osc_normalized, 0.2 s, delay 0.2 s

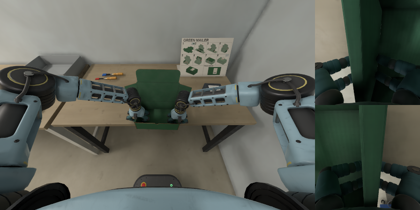R 458 -118 7, 3 2 -100, -3 -100 -2, 4, tips 19 -6 107, 19 14 107, -19 14 107, -19 -6 108. L 467 114 17, 2 -1 -100, -4 -100 0, 28, tips 19 22 108, 19 -22 109, -19 -22 109, -19 22 109. Base. Head 0 52. Camera 129 0 602, 61 0 -79, 0 -100 0

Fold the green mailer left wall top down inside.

[0.000, 0.000, 0.000, 0.000, 0.000, 0.000, 1.00, 0.000, 0.000, 0.000, 0.000, 0.000, 0.000, 0.000, 0.000, 0.000, 0.000, 0.000, 0.000, 0.000, -0.001, -0.003, 0.000, 0.000, 0.000, 0.51, 0.000, 0.000, 0.000, 0.000, 0.000, 0.000, 0.000, 0.000, 0.000, 0.000, 0.000, 0.000, 0.000, 0.000, 0.000, 0.000, 0.000]
